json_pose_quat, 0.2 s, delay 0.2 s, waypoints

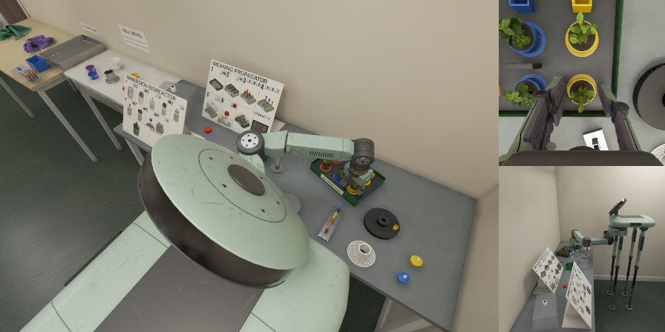R 714 -109 859, 20 -7 -98, -33 -95 0, 49. Base. Camera 17 -138 1736, 49 39 -78, 57 -82 -5
{"arm": {"position": [0.714, -0.109, 0.859], "rotation": [0.018, 0.980, -0.164, 0.107], "gripper": 0.049}, "base": [0.000, 0.000, 0.000]}

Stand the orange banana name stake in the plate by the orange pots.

{"arm": {"position": [0.702, -0.109, 0.910], "rotation": [0.019, 0.981, -0.160, 0.103], "gripper": 0.024}, "base": [0.000, 0.000, -0.001]}
